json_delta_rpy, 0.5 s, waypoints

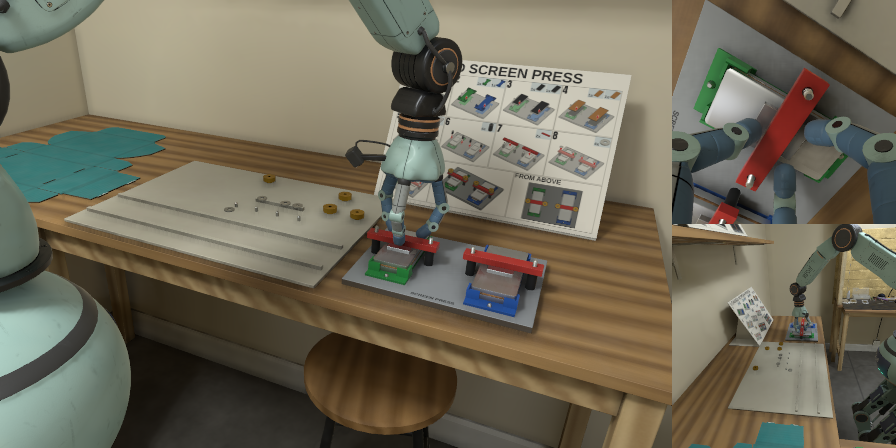R 453 -281 58, -7 2 -100, 100 1 -7, 36, tips 0 -27 146, 22 13 146, -22 13 146. Base. Camera -289 -496 424, 83 37 -42, 42 -91 3

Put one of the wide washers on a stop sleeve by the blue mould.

{"arm": {"position": {"x": -0.1, "y": 0.0, "z": 34.2}, "thumb": {"thumb_x": 0.0, "thumb_y": -0.3, "thumb_z": -0.4}, "index": {"index_x": 0.6, "index_y": 0.1, "index_z": 0.1}, "middle": {"middle_x": -0.4, "middle_y": 0.4, "middle_z": 0.1}}, "base": {"forward": 0.1, "left": 0.0, "turn_left": 0.0}}
